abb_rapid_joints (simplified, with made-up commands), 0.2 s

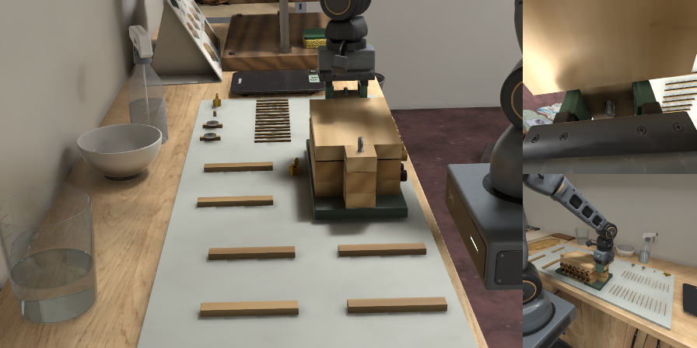R joints 26 2 127 5 53 -119, 358 -132 107, 0 7 -100, 100 0 0, 44. Torso joints 512. Base. Camera 480 1206 557, 2 -92 -40, -100 -1 -3
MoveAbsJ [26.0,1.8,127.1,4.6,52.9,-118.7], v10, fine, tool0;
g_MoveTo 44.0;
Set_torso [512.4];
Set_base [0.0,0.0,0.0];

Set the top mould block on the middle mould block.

MoveAbsJ [26.0,1.9,127.1,4.6,53.0,-118.7], v10, fine, tool0;
g_MoveTo 56.0;
Set_base [0.0,0.1,0.0];
